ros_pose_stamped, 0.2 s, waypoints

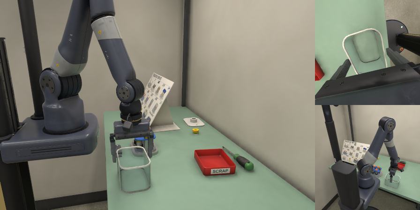R 289 -180 912, 0 0 -100, -100 -4 0, 110. Base. Camera 213 -858 1276, 23 94 -27, 97 -23 0
pose: {position: {x: 0.2892, y: -0.1803, z: 0.9121}, orientation: {x: 0.722, y: -0.691, z: -0.001, w: 0.001}}
gripper: {position: 0.1100}
base: {forward: 0.0000, left: 0.0000, turn_left: 0.000}

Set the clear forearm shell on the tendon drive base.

pose: {position: {x: 0.2895, y: -0.1803, z: 0.8948}, orientation: {x: 0.722, y: -0.692, z: 0.000, w: 0.001}}
base: {forward: 0.0001, left: 0.0001, turn_left: 0.000}
